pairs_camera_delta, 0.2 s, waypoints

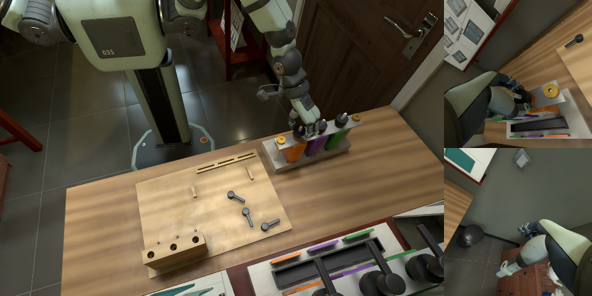R -619 -77 425, 4 54 84, -22 82 -52, 81, tips 13 -10 103, 18 89 104, 3 90 105, -11 90 102. L 220 -50 719, 3 53 85, -68 -61 40, 28, tips 14 -20 104, 20 -61 105, 5 -61 105, -8 -34 52. Base. Camera 1536, -3 -54 -84

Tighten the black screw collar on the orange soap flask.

R: position x=+1 y=+1 z=+0 rotation rx=+0.0 ry=-0.1 rz=-0.1 | L: position x=+2 y=+1 z=-1 rotation rx=+1.3 ry=+27.9 rz=+44.0 grip=-15 thumb thumb_x=+0 thumb_y=-9 thumb_z=-2 index index_x=-1 index_y=+7 index_z=-1 middle middle_x=+0 middle_y=+6 middle_z=-1 ring ring_x=+0 ring_y=+0 ring_z=-2 | base forward=+0 left=+0 turn_left=+0.0
